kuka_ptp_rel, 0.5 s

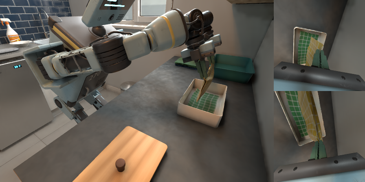R joints 139 5 -85 62 77 -91 -28, 675 -24 211, 43 -5 -90, 89 -11 43, 2. L joints 136 27 -82 69 80 -86 -56, 705 187 206, 43 -5 -90, 89 -13 43, 2. Torso joints 298. Base. Camera 650 -590 436, -38 77 -51, 90 44 -1

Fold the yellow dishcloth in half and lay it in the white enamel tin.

R: PTP_REL {A1 -0.22, A2 -2.78, A3 -0.22, A4 -5.13, A5 -0.97, A6 1.17, A7 -2.08}
R: GRIP(3.3)
L: PTP_REL {A1 -0.27, A2 -0.92, A3 0.14, A4 -3.65, A5 -0.49, A6 0.82, A7 -2.27}
L: GRIP(0.9)
